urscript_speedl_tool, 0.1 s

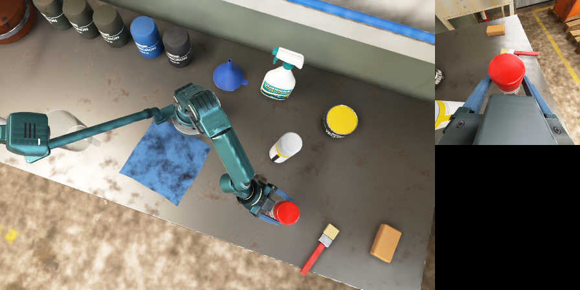R 195 855 -9, 67 68 -29, -54 18 -82, 66. Camera 1913, 1 98 21, 100 -1 0

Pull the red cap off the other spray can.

speedl(in_tool([0.011, -0.006, -0.010, 0.00, 0.00, 0.00]), a=5)
rq_move(168)
